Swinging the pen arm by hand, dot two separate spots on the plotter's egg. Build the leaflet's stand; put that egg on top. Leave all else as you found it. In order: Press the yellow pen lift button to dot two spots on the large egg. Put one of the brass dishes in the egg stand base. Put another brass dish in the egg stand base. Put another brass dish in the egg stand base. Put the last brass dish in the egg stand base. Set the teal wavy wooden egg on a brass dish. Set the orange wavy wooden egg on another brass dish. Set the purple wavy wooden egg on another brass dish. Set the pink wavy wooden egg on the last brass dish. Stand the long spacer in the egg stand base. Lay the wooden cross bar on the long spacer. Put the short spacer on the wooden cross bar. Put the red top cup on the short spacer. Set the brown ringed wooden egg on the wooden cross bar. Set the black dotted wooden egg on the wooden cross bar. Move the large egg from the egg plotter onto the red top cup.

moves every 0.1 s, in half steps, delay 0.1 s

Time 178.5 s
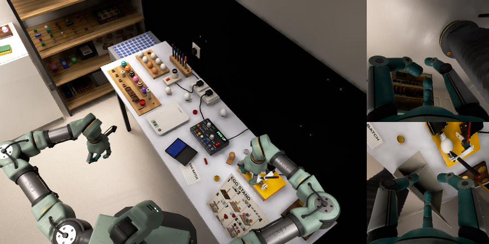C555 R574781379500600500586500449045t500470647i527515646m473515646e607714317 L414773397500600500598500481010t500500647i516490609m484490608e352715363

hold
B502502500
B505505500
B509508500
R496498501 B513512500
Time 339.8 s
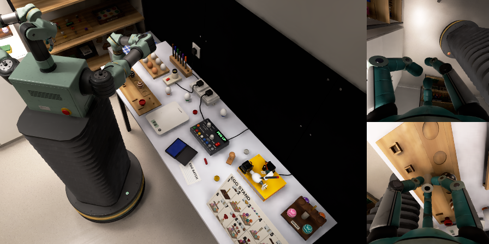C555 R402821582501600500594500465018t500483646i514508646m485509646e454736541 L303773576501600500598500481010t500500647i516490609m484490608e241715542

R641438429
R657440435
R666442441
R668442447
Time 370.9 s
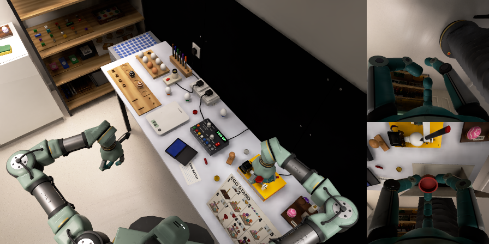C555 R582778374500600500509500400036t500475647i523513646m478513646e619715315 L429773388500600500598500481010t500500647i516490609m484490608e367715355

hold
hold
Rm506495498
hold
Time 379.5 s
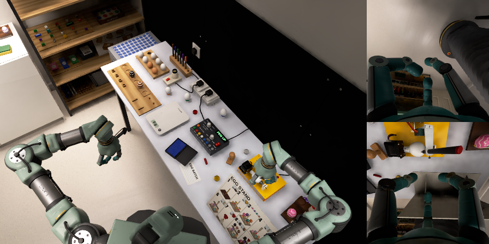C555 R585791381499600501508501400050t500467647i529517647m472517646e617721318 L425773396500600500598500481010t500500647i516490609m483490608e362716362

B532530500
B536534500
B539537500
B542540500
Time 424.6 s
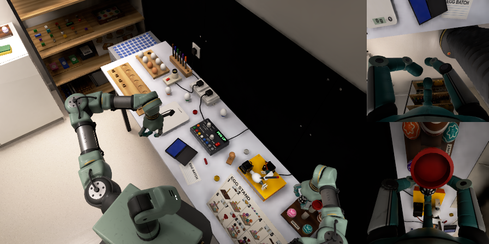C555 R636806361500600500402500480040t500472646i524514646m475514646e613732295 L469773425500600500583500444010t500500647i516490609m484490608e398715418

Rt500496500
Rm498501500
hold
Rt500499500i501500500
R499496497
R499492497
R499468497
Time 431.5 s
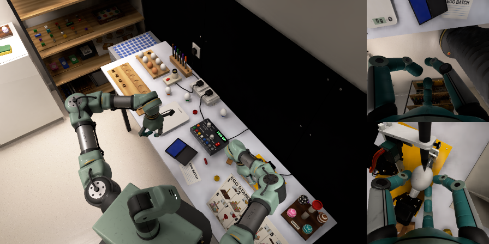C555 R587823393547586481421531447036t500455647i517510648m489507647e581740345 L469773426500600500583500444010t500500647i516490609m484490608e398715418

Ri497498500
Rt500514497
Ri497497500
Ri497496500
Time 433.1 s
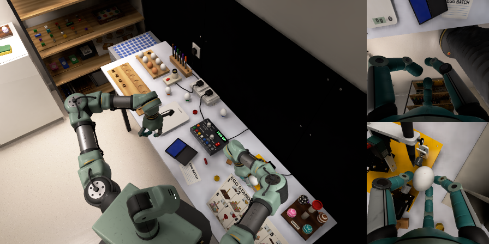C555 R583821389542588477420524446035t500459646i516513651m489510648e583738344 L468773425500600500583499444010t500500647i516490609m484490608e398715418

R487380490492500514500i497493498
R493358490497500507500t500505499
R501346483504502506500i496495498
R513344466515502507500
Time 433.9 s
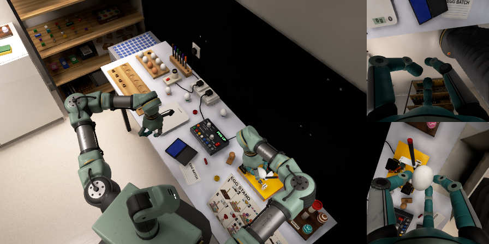C555 R584784381529594483416517448035t500457647i517510651m490508648e597712329 L468773426501600500583499444010t500500647i516490609m484490608e398715418

R573426368573510533500
R576440367574510536500
R577452370574508536500
R582460373574508536500
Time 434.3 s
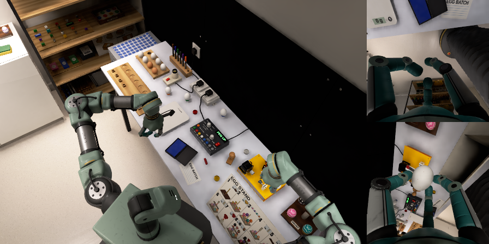C555 R594772364512598518411519459035t500457647i517510651m490508648e614715288 L469773425500600500583500444010t500500647i516490609m484490608e398715418

R588468384573508538500
R597474397571508537500
R607482425569506536500
R616490452567506533500
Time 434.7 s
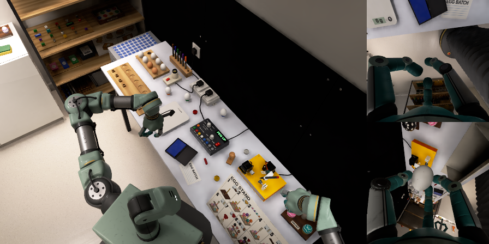C555 R606767347494584553406513469035t500457647i517510651m490508647e611725245 L469773425500600500583500444010t500500647i516490609m484490608e398716418

R631502483563506531500
R643514510558506531500
R637538527550506525500
R616566531541504521500
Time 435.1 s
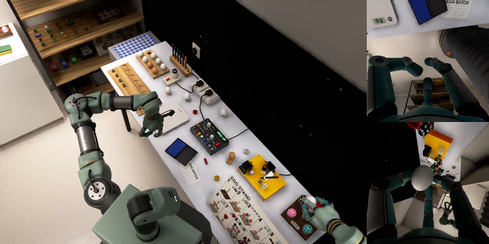C555 R624767343482560577404505473035t500457647i517510651m490508647e606727233 L469773425500600500583500444010t500500647i516490609m484490608e398716419

R580580523529504513500
R545580512
R518558504
hold
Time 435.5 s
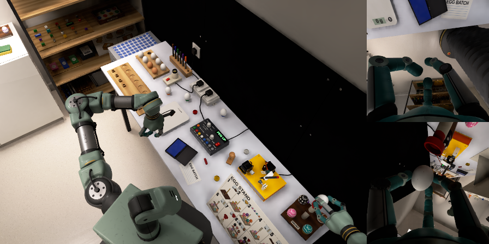C555 R640777347477544587403499475035t500457647i517510651m490508647e609733242 L469773425500600500583500444010t500500647i516490609m484490608e398716419

hold
R497502501
hold
R497498501
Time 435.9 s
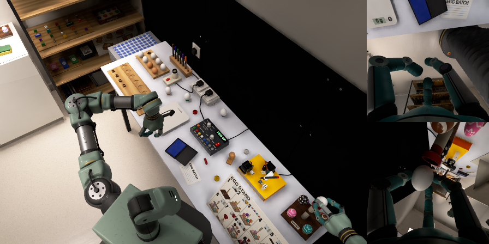C555 R641781347478542588403500476035t500457647i517510651m490508647e610735244 L469773425500600500583500444010t500500647i516490609m484490608e398715418

hold
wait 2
R493494501
hold
hold
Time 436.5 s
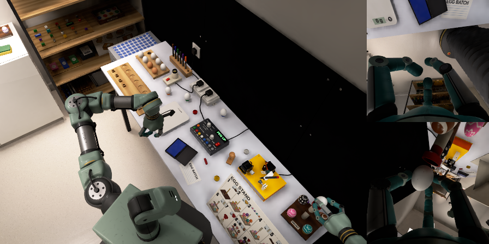C555 R640782348478542588403500476035t500457647i517510651m490508647e610735244 L469773425500600500583500444010t500500647i516490609m484490608e398715419

hold
hold
R496504498498502504500
R496512498497502507500
R496518498497504507500
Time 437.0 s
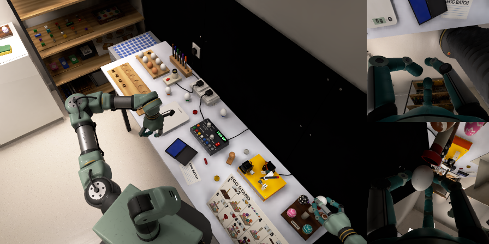C555 R640782348478543588403499476035t500457647i517510651m490508647e610735244 L469773425500600500583500444010t500500647i516490609m484490608e398715419

R497518501498502505500
R497518501
R497516501
hold
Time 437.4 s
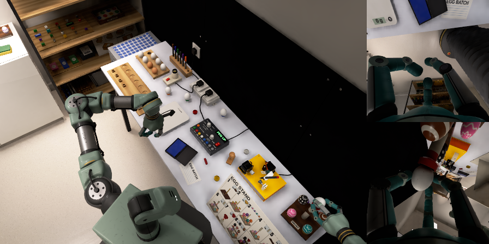C555 R640785348478543587403496477035t500457647i517510651m490508647e610736245 L469773425500600500583500444010t500500647i516490609m484490608e398715419

R496504498
hold
hold
hold
R498498499
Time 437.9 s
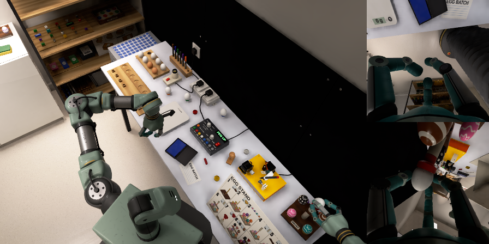C555 R640786348478543587403496477035t500456647i517510651m490508647e610737245 L469773425500600500583500444010t500500647i516490609m484490608e398715419

Rt500488500i503502500m497502500
Rt500487501
Rt500487500m497502500
Rt500495500i503502500m496501500
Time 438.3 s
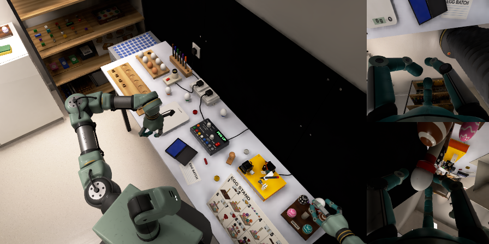C555 R640787348478543587403496477045t500446647i519511651m488509647e610737245 L469773425500600500583500444010t500500647i516490609m484490608e398715419

Rt500501499i504502499m496501499
Rt500504500m496501500
Rt500504500i504501500m496501500
Ri504501499m496501500
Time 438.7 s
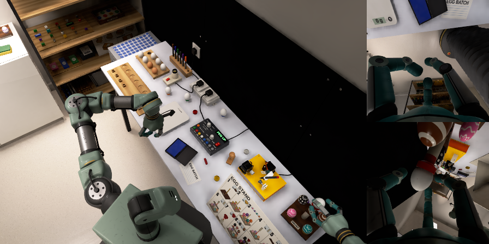C555 R640787348478543587403495477050t500446647i522513650m484510647e610737245 L469773425500600500583500444010t500500647i516490609m484490608e398715419

Ri503502499
Ri503502499m498501500
Ri503502499
Ri501501499
Ri500500499
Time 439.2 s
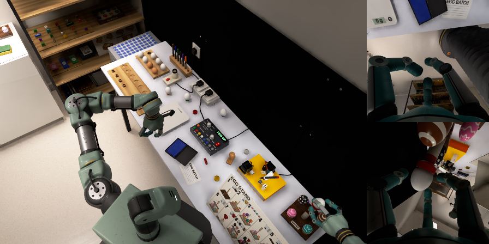C555 R640787348478543587403496477055t500447647i527515649m481511647e610737245 L469773425500600500583500444010t500500647i516490609m484490608e398715419

Ri499499499
Ri499499499
R500494491i499499499
R502492477
R507486459i499500499
R510482445
R513472438
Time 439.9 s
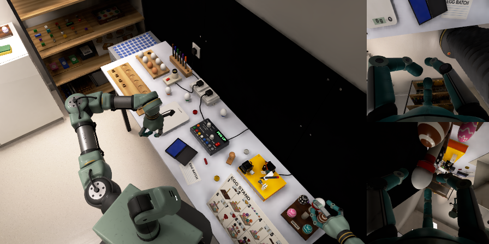C555 R641786345478543587403496477053t500447647i525514647m481511647e610736244 L469773425500600500583500444010t500500647i516490609m484490608e398715419

R514458431
R514442431
R514426431
R512424440
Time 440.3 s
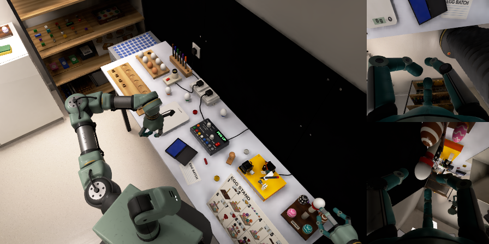C555 R643781336478543587403496478053t500447647i524514647m481511647e608733238 L469773425500600500583500444010t500500647i516490609m484490608e398715419

R510430450
R506450463
R501468478
hold
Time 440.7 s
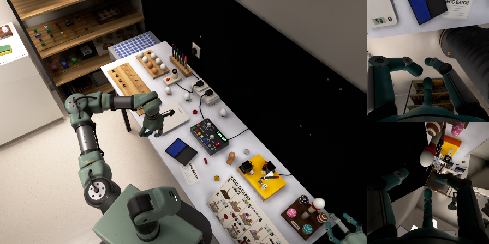C555 R645771327478543587403496478053t500447647i524514647m481511647e605729232 L469773425500600500583500444010t500500647i516490609m484490608e398715419

R497492497
hold
hold
Lt500504501i501500504m499500504
Lt500524507i508496521m492495521
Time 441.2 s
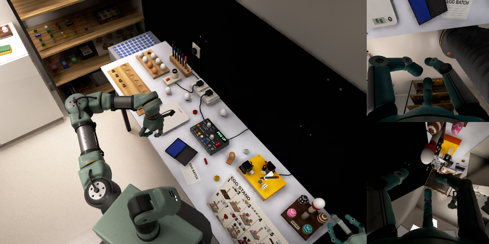C555 R645769326478543587403496477053t500447647i524514647m481511647e605728231 L469773425500600500583500444010t500500647i516490609m483490608e398716419

Lt500552507i529484537m471483537
Lt500563502i543475533m457475533
Lt500553495i545474517m455474517
Lt500531493
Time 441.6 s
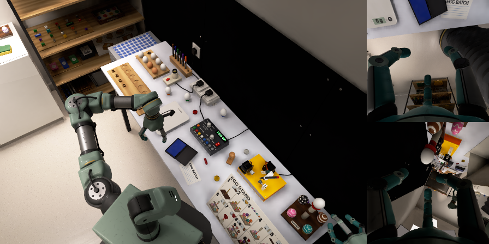C555 R645769326478543587403496477053t500447647i524514647m481511647e605728231 L469773425500600500583500444098t500557654i549471647m451471647e398716419

Lt500517494i514492498m486492498
hold
hold
hold
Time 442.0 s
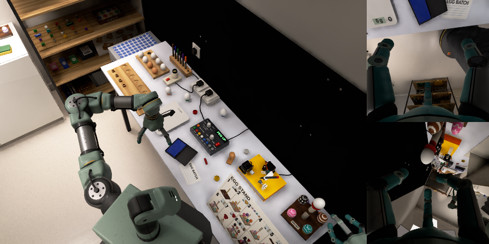C555 R645769326478543587403496477053t500447647i524514647m481511647e605728231 L469773425500600500583500444142t500581647i570459647m430459647e398715419

hold
hold
hold
hold
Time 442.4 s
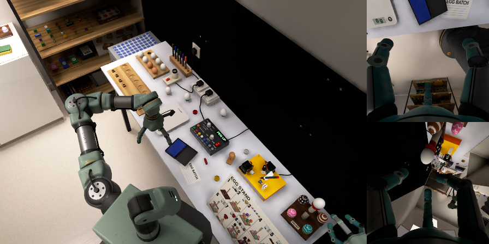C555 R645769326478543587403496477053t500447647i524514647m481511647e605728231 L469773425500600500583500444142t500582647i571459647m429459646e398715419

hold
hold
hold
hold
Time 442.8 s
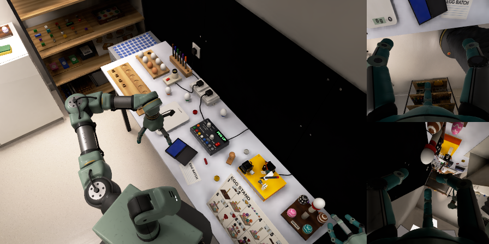C555 R645769326478543587403496477053t500447647i524514647m481511647e605728231 L469773425500600500583500444142t500582647i571459647m429459646e398715419

done
